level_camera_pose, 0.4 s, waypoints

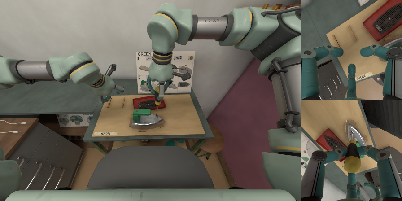R 35 306 315, -1 100 0, -83 -1 -56, 25, tips 0 -19 145, 19 10 145, -18 10 146. L -198 365 381, 2 88 48, 100 -3 1, 40, tips 0 28 132, 24 -14 133, -24 -14 133. Base. Camera 561, 0 75 67, 100 0 0
R509577329499600500417499444025t500500500i500500500m500500500 L451591345502588548600497501040t500500500i500500500m500500500 B500500500

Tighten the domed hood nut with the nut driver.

R509578329499600500400499498011t501518491i463485472m536486475 L451591345502588548600497501039t500500501
